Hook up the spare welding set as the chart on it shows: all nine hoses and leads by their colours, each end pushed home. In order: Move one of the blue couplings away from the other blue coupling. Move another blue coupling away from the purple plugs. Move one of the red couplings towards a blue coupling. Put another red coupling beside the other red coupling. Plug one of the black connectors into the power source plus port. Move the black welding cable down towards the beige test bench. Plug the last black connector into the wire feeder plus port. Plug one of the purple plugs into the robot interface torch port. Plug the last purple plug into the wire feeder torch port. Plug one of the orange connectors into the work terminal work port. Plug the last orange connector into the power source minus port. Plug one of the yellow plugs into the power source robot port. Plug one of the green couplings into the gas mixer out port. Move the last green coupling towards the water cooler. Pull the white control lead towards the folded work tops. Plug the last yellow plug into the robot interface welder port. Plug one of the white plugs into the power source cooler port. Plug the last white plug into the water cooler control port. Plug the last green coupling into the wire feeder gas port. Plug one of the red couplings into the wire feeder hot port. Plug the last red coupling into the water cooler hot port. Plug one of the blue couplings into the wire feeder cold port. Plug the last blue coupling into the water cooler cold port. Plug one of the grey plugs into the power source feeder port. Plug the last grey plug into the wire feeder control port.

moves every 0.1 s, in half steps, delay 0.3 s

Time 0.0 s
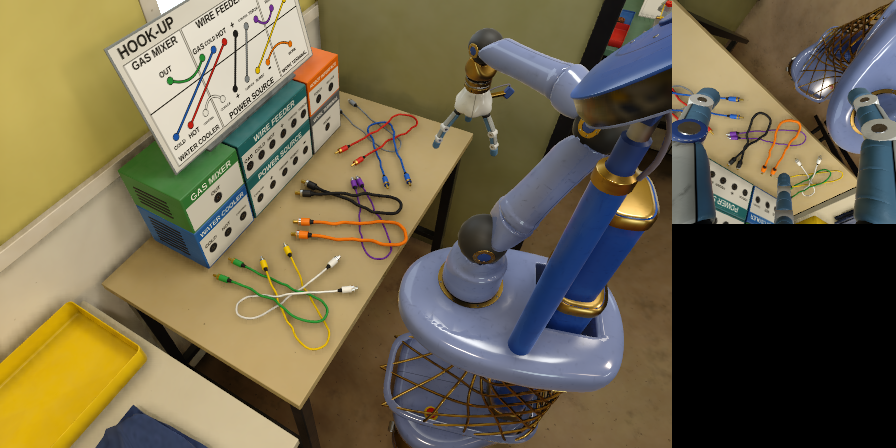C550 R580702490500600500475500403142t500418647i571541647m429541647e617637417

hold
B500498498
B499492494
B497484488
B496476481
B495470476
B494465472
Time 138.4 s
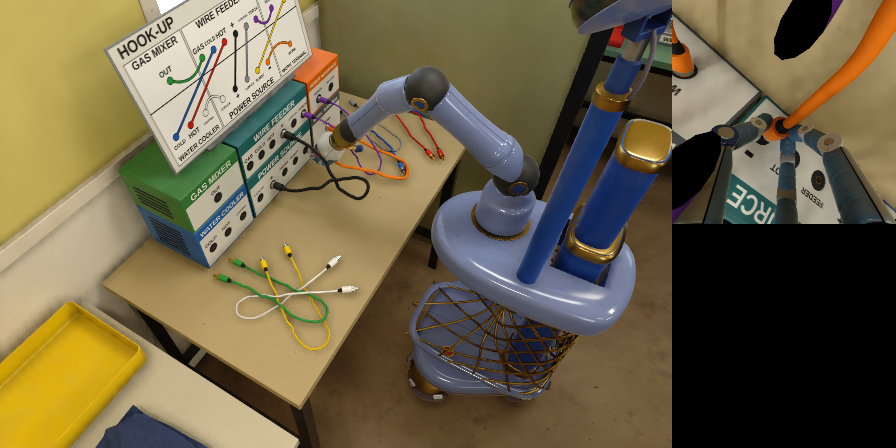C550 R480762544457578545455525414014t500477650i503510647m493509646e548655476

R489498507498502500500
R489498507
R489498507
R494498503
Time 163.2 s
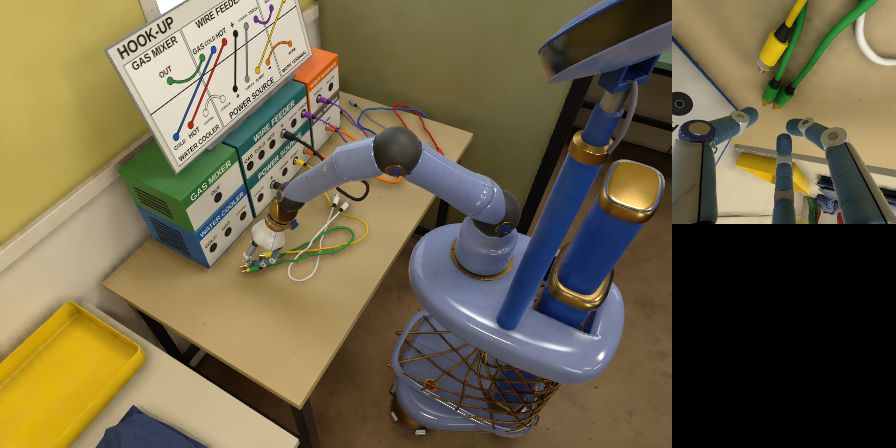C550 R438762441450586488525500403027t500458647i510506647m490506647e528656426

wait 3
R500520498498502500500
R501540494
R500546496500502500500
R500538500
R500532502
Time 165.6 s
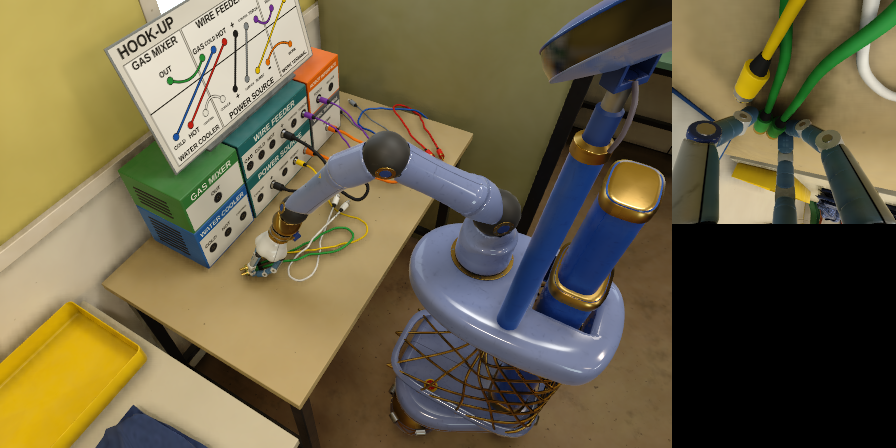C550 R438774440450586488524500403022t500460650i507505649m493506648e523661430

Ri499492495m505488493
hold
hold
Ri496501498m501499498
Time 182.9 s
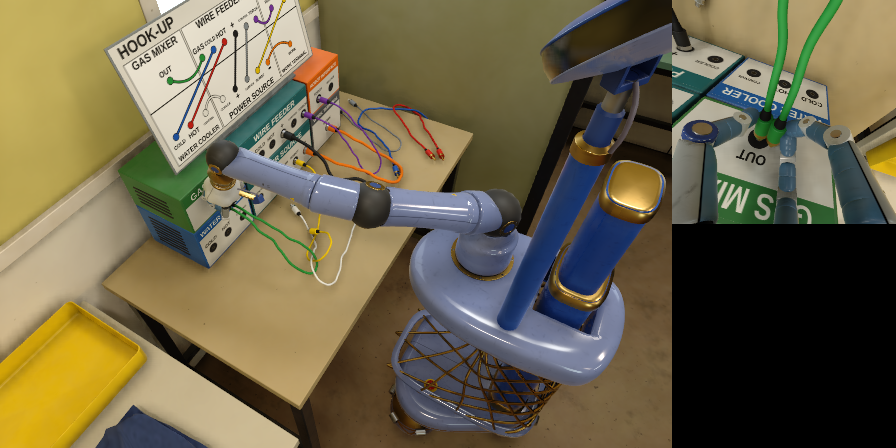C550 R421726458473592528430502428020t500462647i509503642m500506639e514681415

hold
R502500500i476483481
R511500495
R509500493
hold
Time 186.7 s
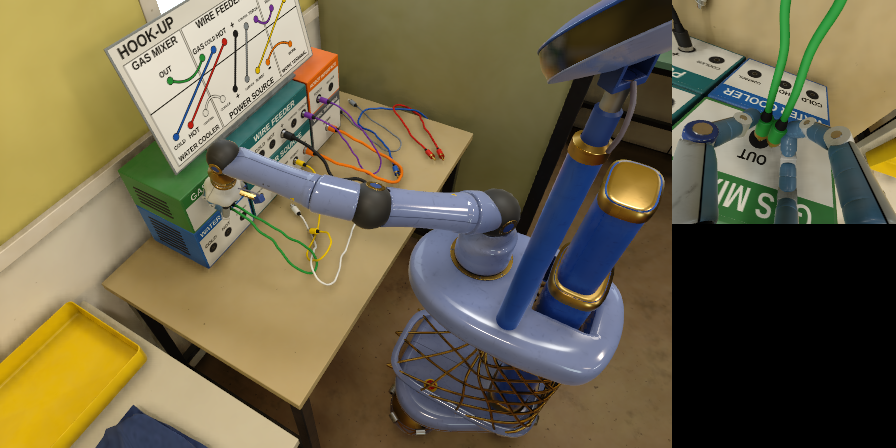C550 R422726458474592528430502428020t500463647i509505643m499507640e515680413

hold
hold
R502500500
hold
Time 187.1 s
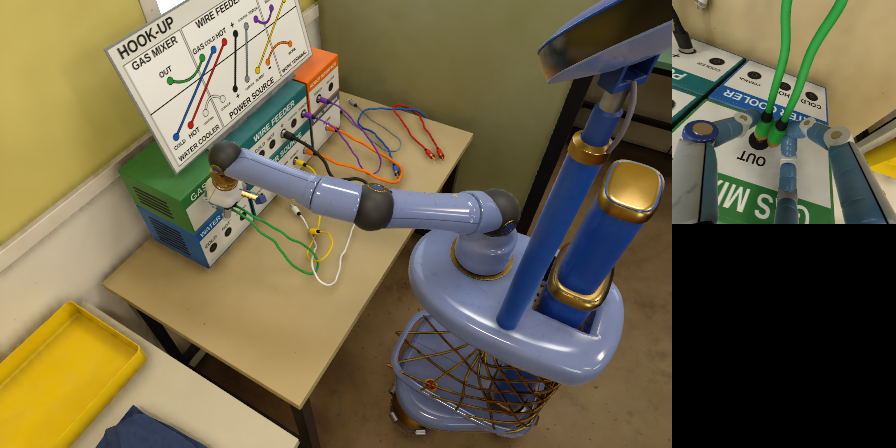C550 R423726457473592529431502428020t500463647i509505643m499507640e516680412

hold
hold
hold
hold
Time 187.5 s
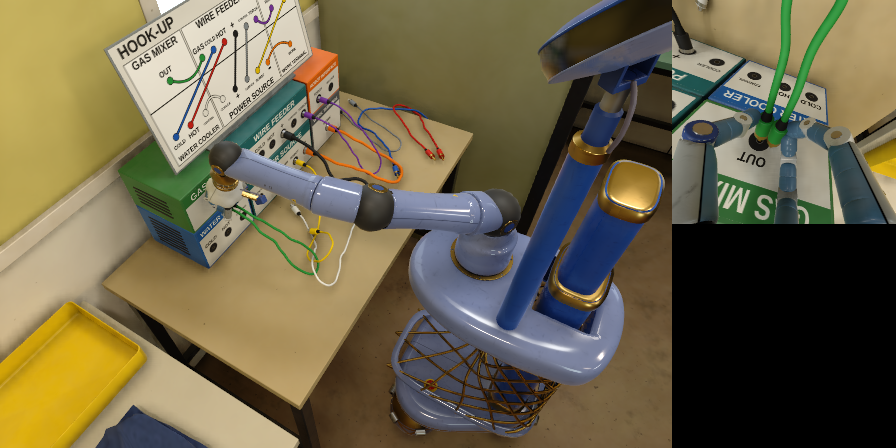C550 R423726457473592529431502428020t500463647i509505643m499507640e516680411

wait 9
R496500504
R491500507498498500500
R489500509
R491500507
R491500507
hold
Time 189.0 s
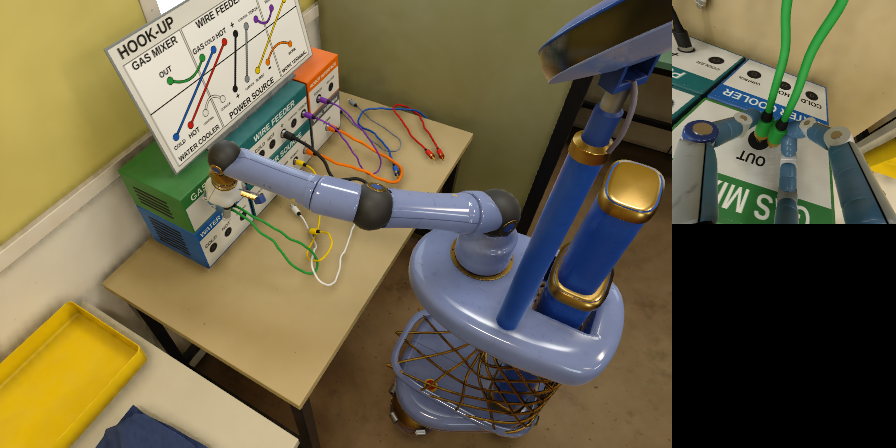C550 R422726457473592528431502428020t500463647i509505643m499507640e515680413

hold
hold
hold
hold
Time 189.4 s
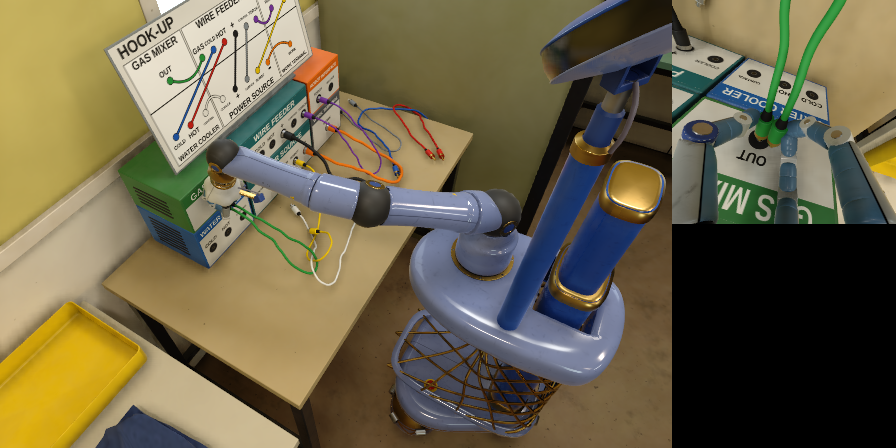C550 R422726458474593527431502428020t500463647i510505643m500507640e514681415

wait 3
R502500500
R511500495
R511500493i475483481
hold
hold
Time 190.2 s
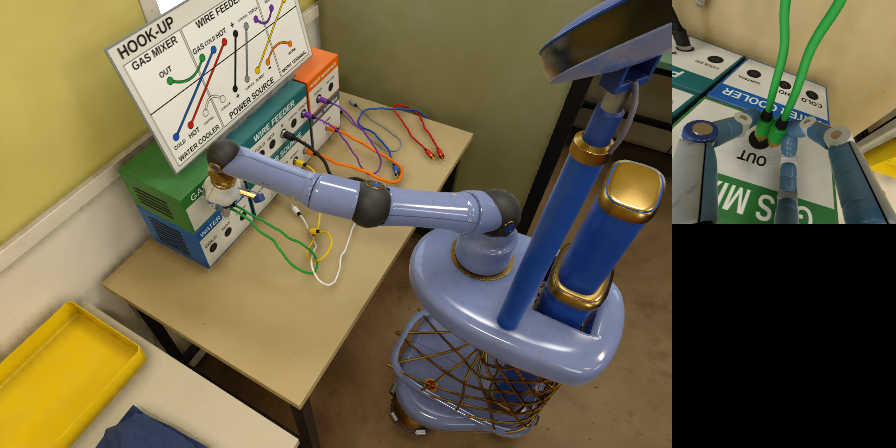C550 R422726458473592527431502428020t500463647i509505643m500507640e515681414

Ri476482480
hold
hold
hold
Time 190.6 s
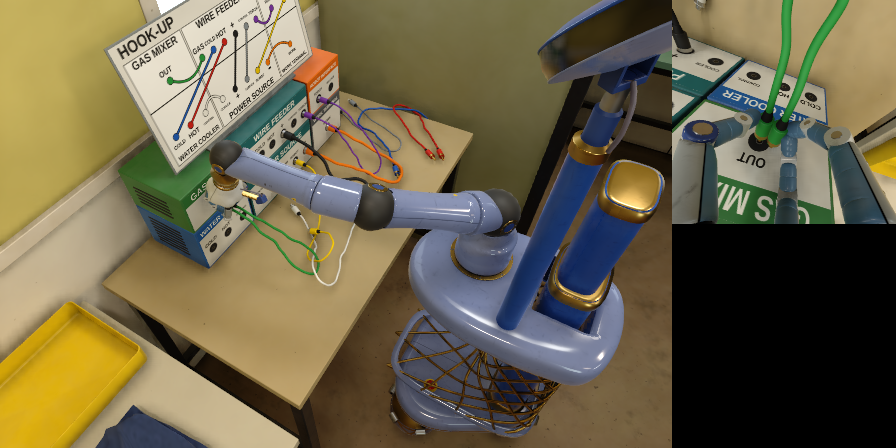C550 R423726457473592528431502427020t500463647i509506643m499507640e516680412

hold
hold
hold
hold
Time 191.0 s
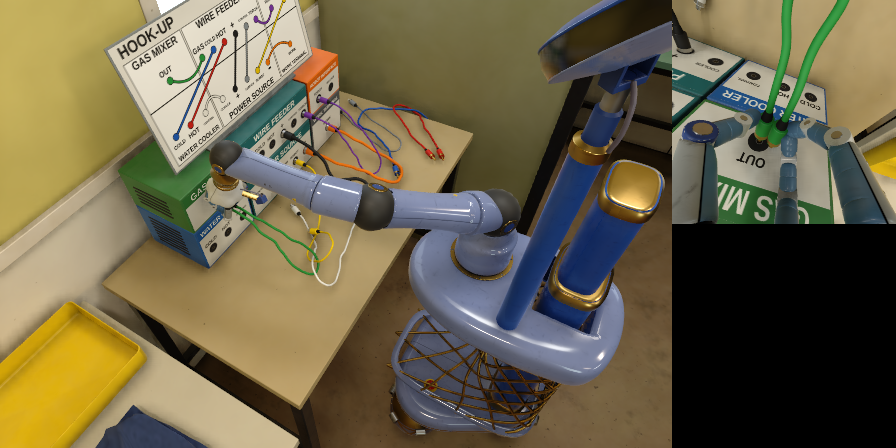C550 R423726457473592528431502427020t500463647i509506643m499507640e516680412

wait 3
R500498502
R496498504
R493498505i475482480
R491500509
R489500509
hold
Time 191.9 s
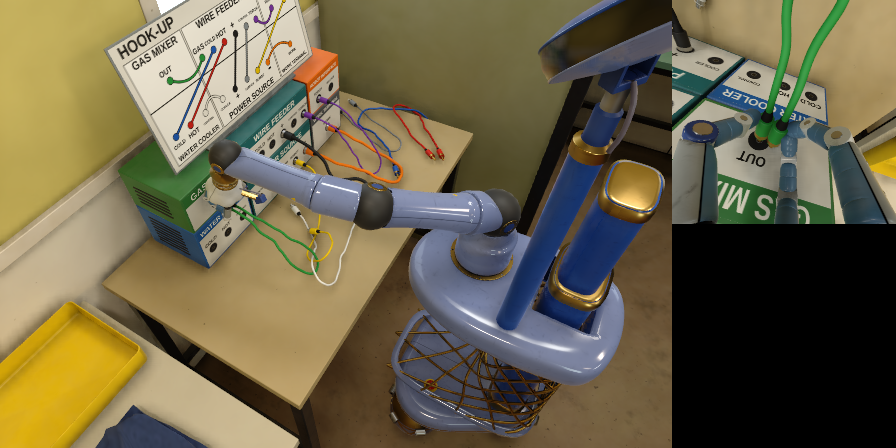C550 R423726457473592528431502427020t500463647i509506643m499507640e515680412

Ri475483480
hold
R493500505502498500500t500541480
hold
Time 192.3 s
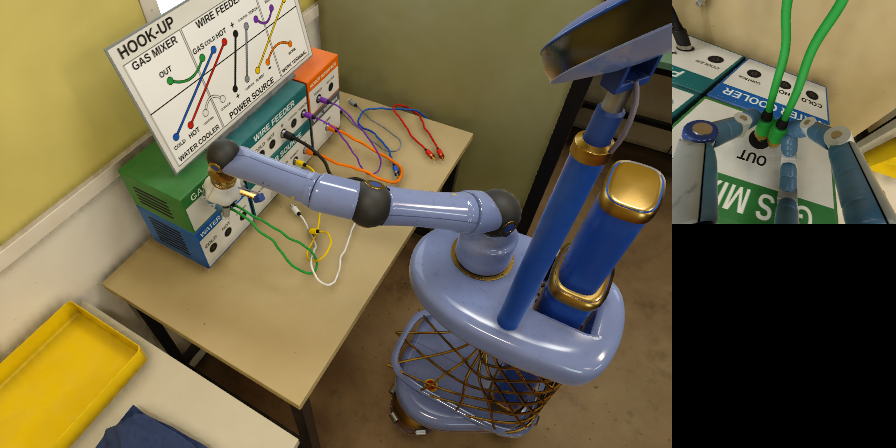C550 R422726458474593527431502427020t500463647i509505643m500507640e514681415

hold
hold
hold
hold
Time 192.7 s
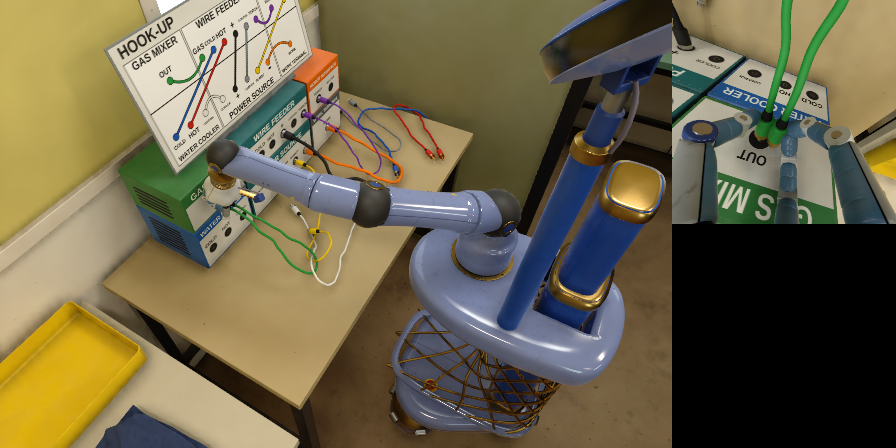C550 R422726458474592528431503427020t500463647i509505643m500507640e514681415

hold
Ri474483479
hold
hold
hold
hold
hold
hold
hold
hold
Ri474484479
hold
hold
hold
hold
hold
hold
hold
hold
hold
hold
hold
hold
hold
hold
hold
hold
hold
hold
hold
hold
Rt500540481
Ri473484479
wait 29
Ri473485478
hold
hold
Ri473485479
hold
hold
hold
hold
hold
hold
hold
hold
hold
hold
hold
hold
hold
hold
hold
hold
hold
hold
hold
hold
R510504483
R531510457
R548526425500494500500
R552542407500488500500
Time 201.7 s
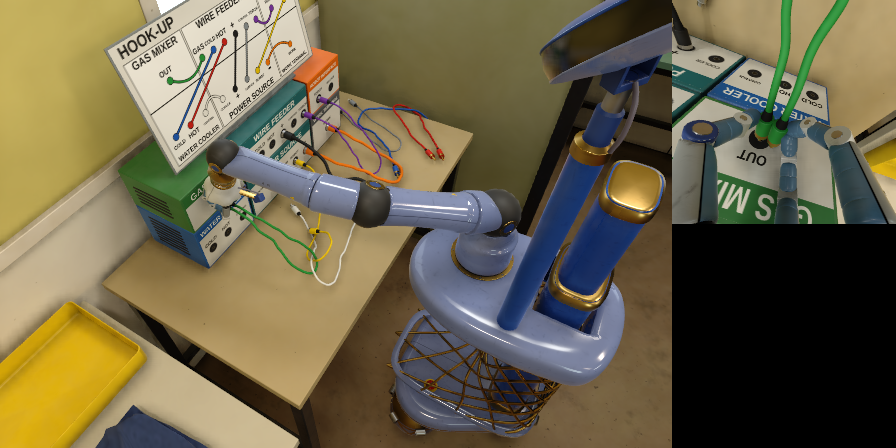C550 R422726458474592528431502427020t500463647i509505643m500507640e514681415

R536568407500480498500
R515588413500472498500
R502598422500468498500
R495598427500468498500
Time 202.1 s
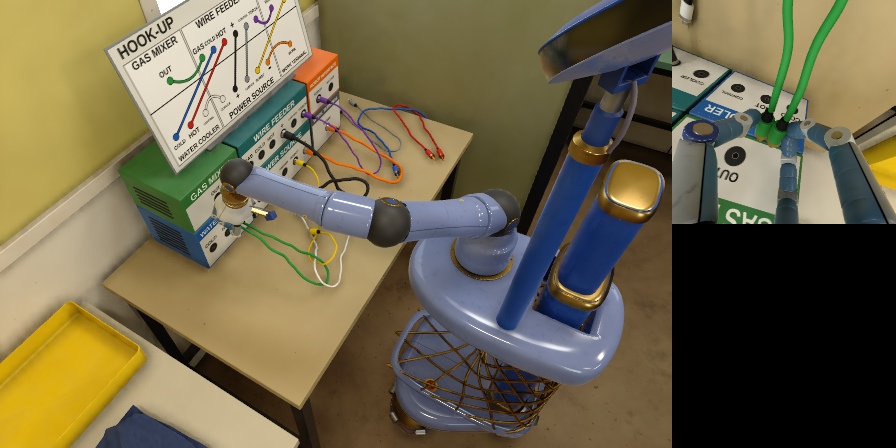C550 R430732444471592526435501424020t500463647i508506643m499508640e523677397

R495592435498472498500e499522486
R495582447498476500500
R497564468500484500500
R499550486500494500500
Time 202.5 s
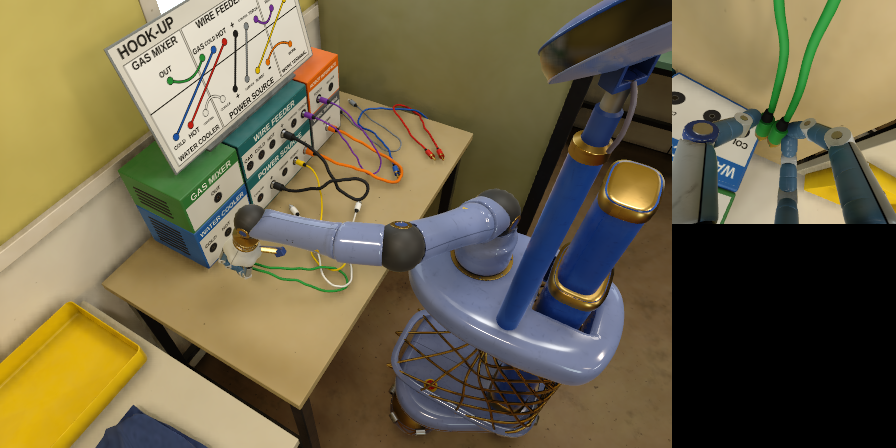C550 R431749428467592521451502413020t500464647i508506643m499508640e528682387

R500544496
R502540500
R502524500
hold
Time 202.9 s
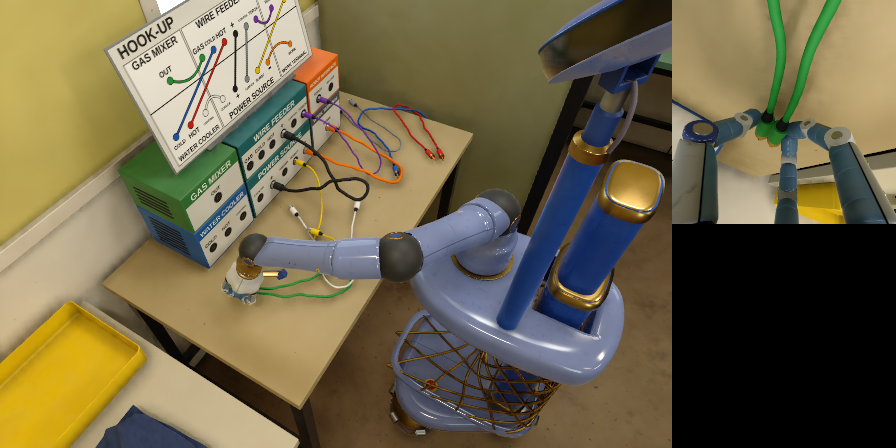C550 R430767418465592515465503406020t500464647i508506643m499508640e527687385

Ri474484478
hold
hold
hold
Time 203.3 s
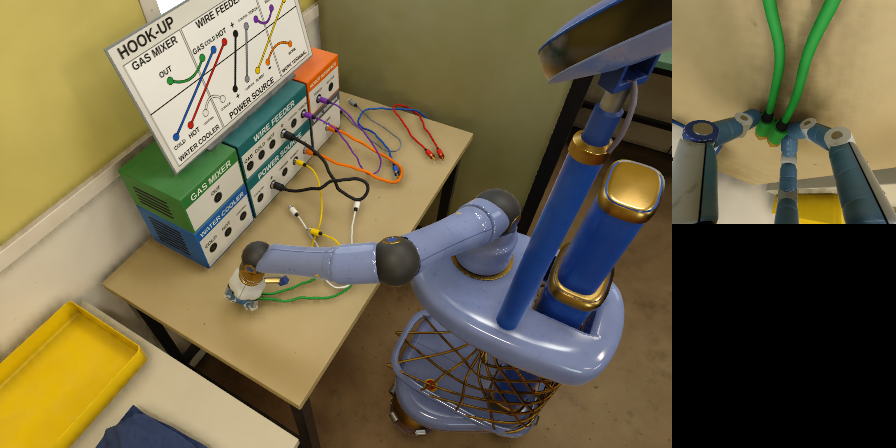C550 R430773418465592515465502406020t500464647i508506643m499508640e526690385

hold
R500498502
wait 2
R500500500
hold
Ri474483478
hold
Rt500536484i475485481m520478478
Rt500494499i503499498m487498505
Rt500481498i512504499
Rt500478498i510504499m489498505
Rt500478498i505503502m494499504
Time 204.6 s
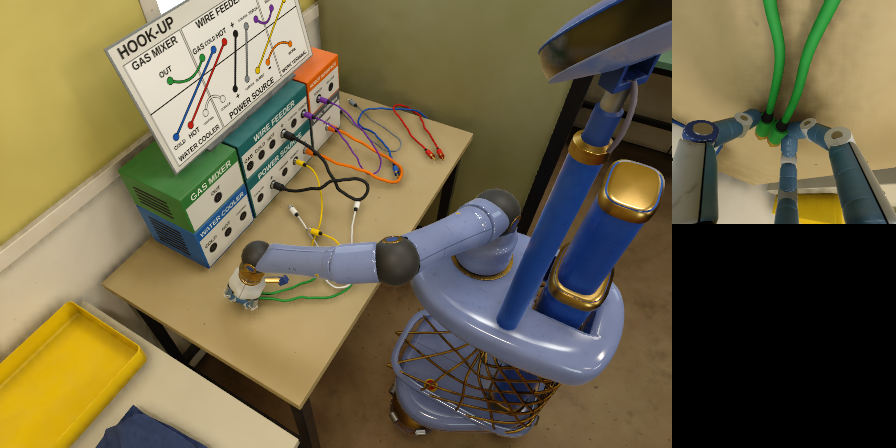C550 R430773418465592515465502406020t500463647i508506643m499508640e526690385

Rt500501501i498500502m498501503
Rt500512502i496498502m500501502
Rt500516502i496498501m502500500
Ri497499500
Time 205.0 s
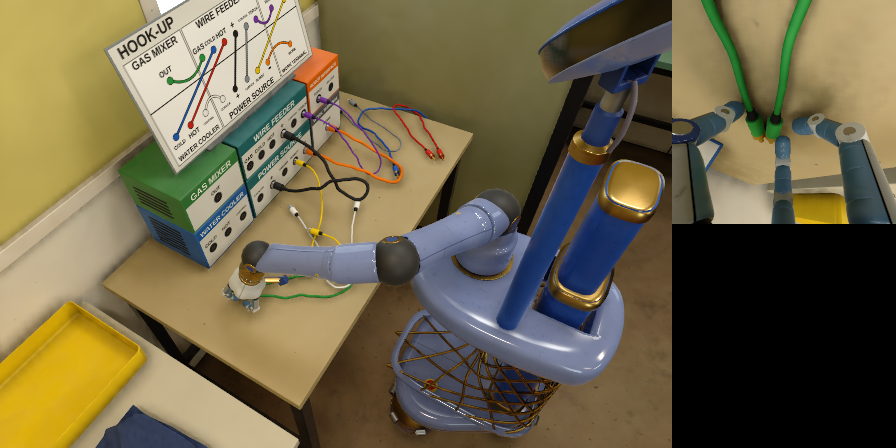C550 R430773418465592515465502406042t500444645i517509642m488505645e526690385

Rt500506500
Rt500507499
Rt500508499i499500500m503499499
Rt500507499i499500500m505499499
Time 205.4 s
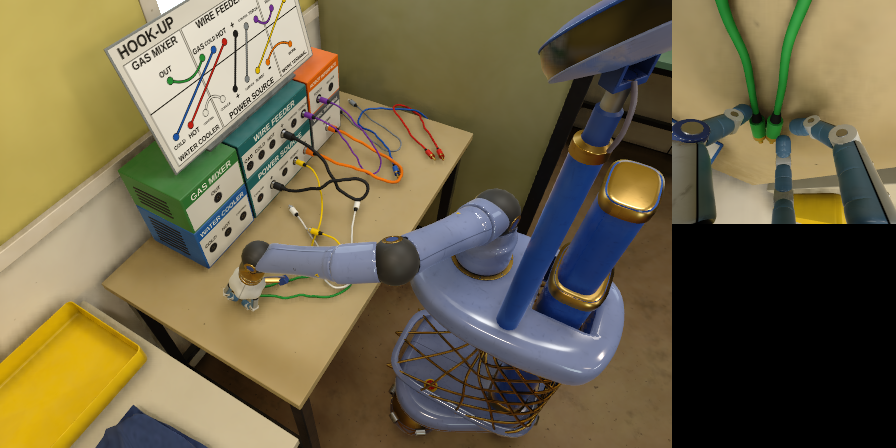C550 R430773418465592515465502406035t500453647i513508644m487506647e526690385

Rt500504499i499500500m506498499
Rt500500499m505497499
Rt500496500m502496499
Rt500493500m499496498
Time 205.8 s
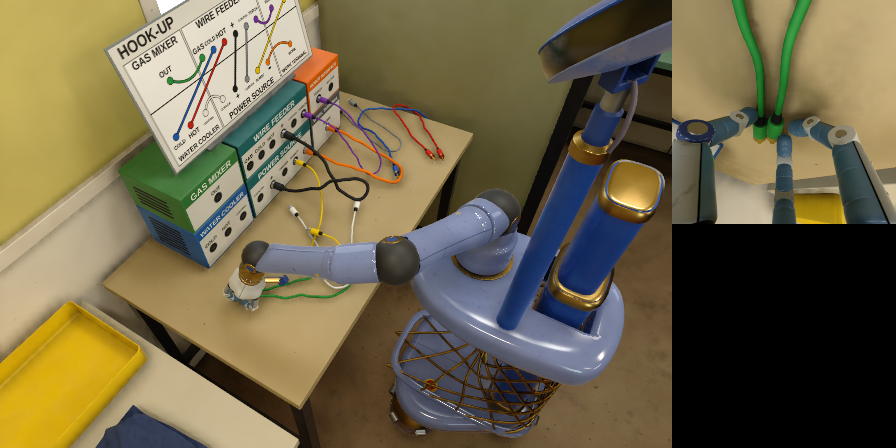C550 R430773418465592515465502406028t500460646i512508644m490507647e526690385

Rt500492501m495497499
Rt500497501m492499500
Rt500501501m491502501
Rt500503500m496504502
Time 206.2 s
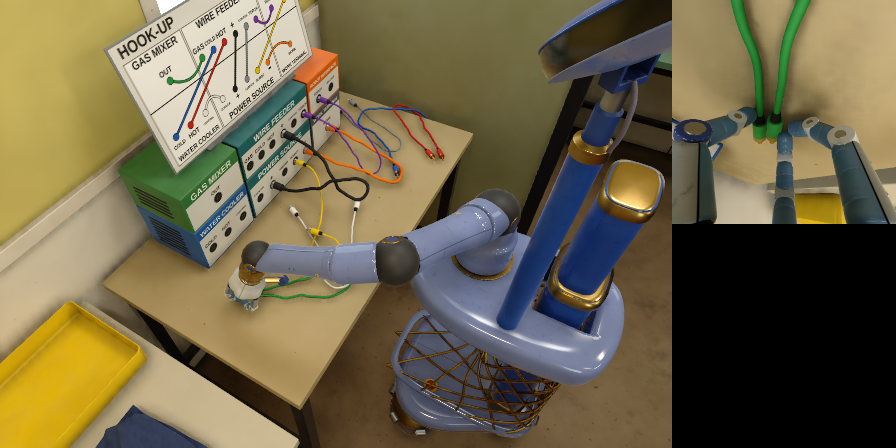C550 R430773418465592515465502406027t500457646i511508644m493504646e526690385

Rt500503500m501504502
Rm504502501
Rm504500500
hold
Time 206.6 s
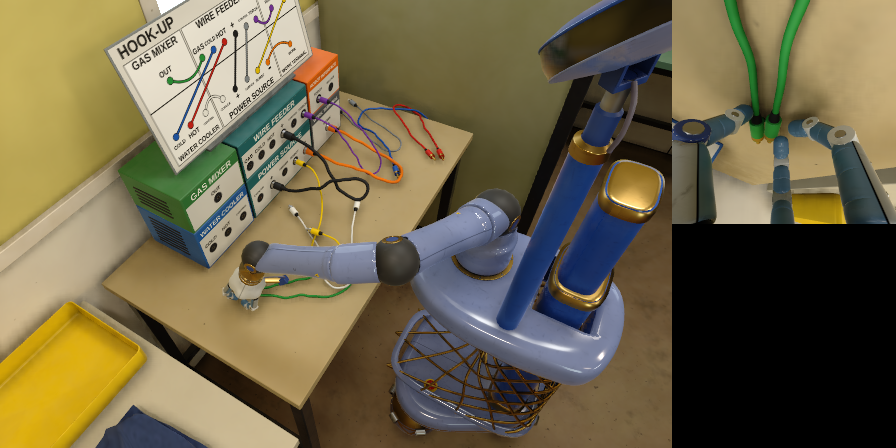C550 R430773418465592515465502406034t500454647i511508644m485505646e526690385

hold
R500472502500494504500
R502446504501488508500
R507444507502476518500i499499501m500499500
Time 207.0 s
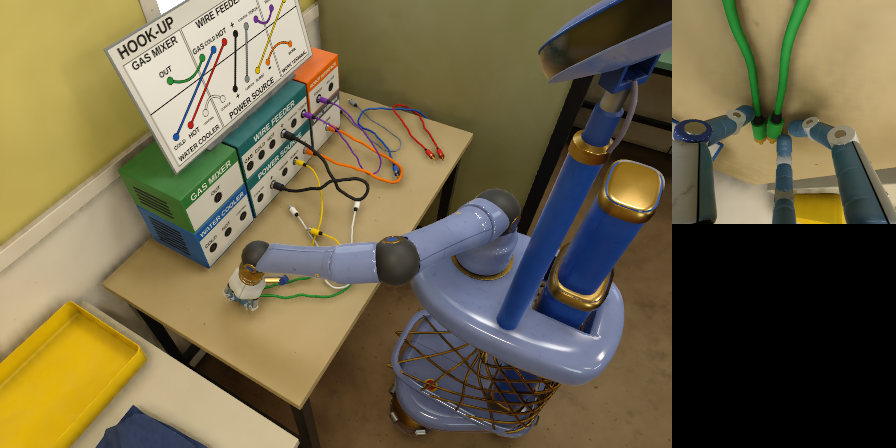C550 R430773418465592515465502406031t500456647i511508644m489507647e526690385

R509460511502468524500i499499502
R507478509502478518500
R504492504i499499502
Rt500501500
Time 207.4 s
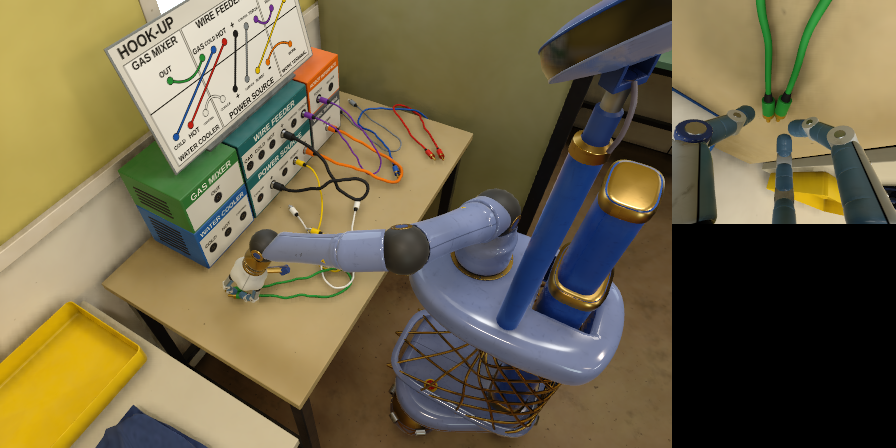C550 R430764419454588510478500402030t500456647i511507644m490506647e530681385

hold
R498500502500498496500
R493506505498490484500
R487512513497482470500
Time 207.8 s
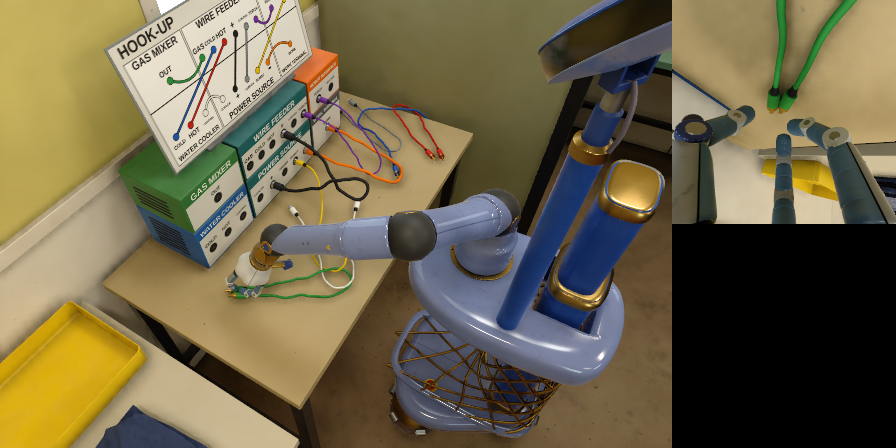C550 R431762420449586508484500401029t500456647i510506647m489506647e532674388

R478516520497474455500
R475520524497470447500
R482522522501474454500
R488524517502482466500
